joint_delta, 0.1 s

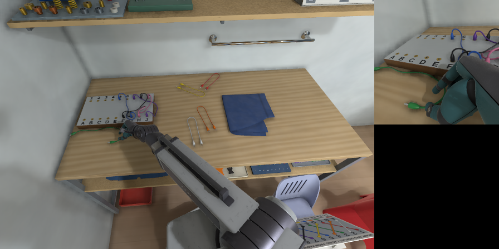R joints -36 75 24 29 -24 27, 533 455 876, -9 71 -70, 99 10 -3, 4, tips 15 31 122, 15 64 122, 7 36 86, -9 32 78, -18 32 70. Torso joints 635. Base. Head -5 53. Camera 27 166 1606, 60 -5 -80, -8 -100 0

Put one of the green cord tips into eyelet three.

R488494507502511502499t500500500i500500500m500500500r500499499l500500500 B500500500
